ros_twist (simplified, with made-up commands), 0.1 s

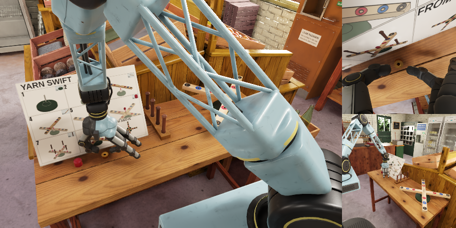R 592 295 29, 0 0 -100, -34 -94 0, 36, tips 0 -31 158, 30 125 157, 0 28 160, -30 124 157. Base. Camera -56 326 705, 72 -33 -62, -37 -93 6

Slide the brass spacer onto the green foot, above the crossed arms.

twist: {linear: {x: -0.003, y: -0.010, z: -0.071}, angular: {x: 0.00, y: 0.00, z: 0.00}}
gripper: {position: 0.036}
thumb: {thumb_x: 0.000, thumb_y: 0.000, thumb_z: 0.000}
index: {index_x: 0.000, index_y: 0.000, index_z: 0.000}
middle: {middle_x: 0.000, middle_y: 0.000, middle_z: 0.000}
ring: {ring_x: 0.000, ring_y: 0.000, ring_z: 0.000}
cmd_vel: {linear: {x: 0.000, y: 0.000}, angular: {z: 0.00}}
